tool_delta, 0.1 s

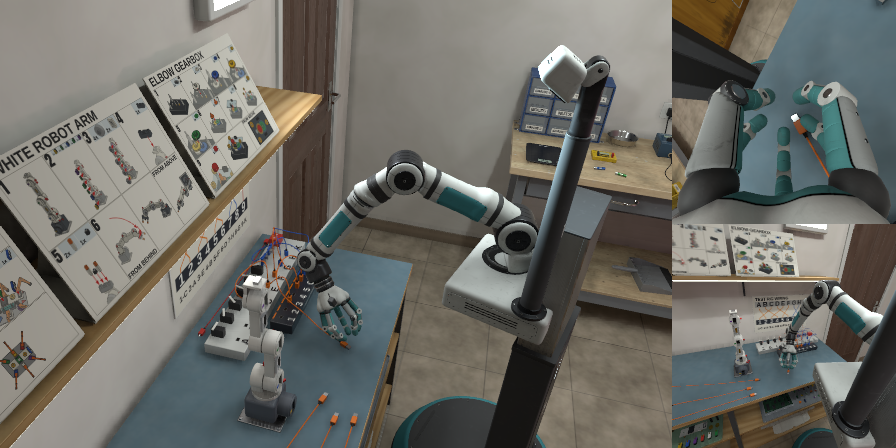R 96 1218 1327, 48 74 -47, -53 67 52, 45, tips 0 -31 147, 29 -10 146, 18 25 147, -18 25 146, -29 -10 146. Base. Camera 1289, 3 53 85, 100 -5 0

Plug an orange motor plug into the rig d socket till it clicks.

R502510516501500501501t500500500i500500500m500500500r500500500l500500500
